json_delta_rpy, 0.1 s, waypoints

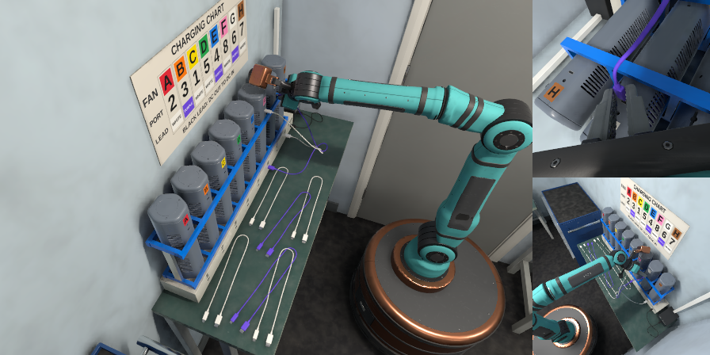R 776 20 1103, 63 -46 -62, -11 74 -66, 13. Camera 308 947 1833, 33 -57 -75, -87 -50 0

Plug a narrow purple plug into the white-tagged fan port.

{"arm": {"position": {"x": 7.3, "y": 1.5, "z": 0.1}, "rotation": {"roll": 0.3, "pitch": 0.2, "yaw": 0.6}, "grip": 0.00}}
